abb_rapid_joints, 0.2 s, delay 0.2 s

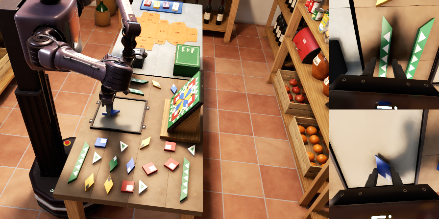R joints 88 24 -120 126 -65 -18 13, 277 -79 37, 0 0 -100, -9 -100 0, 33. L joints 95 55 -124 123 -62 -14 -37, 344 222 43, 0 0 -100, -20 -98 0, 43. Torso joints 754. Base. Camera 475 -1185 1073, 5 74 -67, 100 0 7
T_ROB_R: MoveAbsJ [88.5,23.9,-119.8,125.5,-65.0,-18.4,13.1], vmax, fine, tool0;
T_ROB_R: g_MoveTo 33.1;
T_ROB_L: MoveAbsJ [94.7,55.2,-124.4,123.4,-62.2,-14.2,-37.5], vmax, fine, tool0;
T_ROB_L: g_MoveTo 43.0;
Set_torso [754.1];
Set_base [0.0,0.0,0.0];

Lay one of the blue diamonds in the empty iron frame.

T_ROB_R: MoveAbsJ [87.2,23.4,-120.7,124.5,-64.3,-20.1,12.4], vmax, fine, tool0;
T_ROB_R: g_MoveTo 48.1;
Set_base [-0.1,-0.1,0.0];
